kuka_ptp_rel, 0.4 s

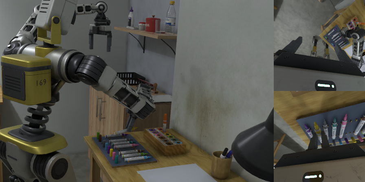R joints 52 18 -55 68 67 -100 71, 463 -102 819, -28 18 -94, -53 -85 0, 14. L joints 130 22 -112 71 -54 98 -136, 487 129 1200, 0 0 -100, 0 -100 0, 110. Torso joints 428. Base. Camera -841 -1046 1400, 80 55 -23, 58 -81 6

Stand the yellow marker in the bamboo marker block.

R: PTP_REL {A1 2.84, A2 8.96, A3 -4.60, A4 16.79, A5 -17.01, A6 2.78, A7 6.77}
R: GRIP(0.0)
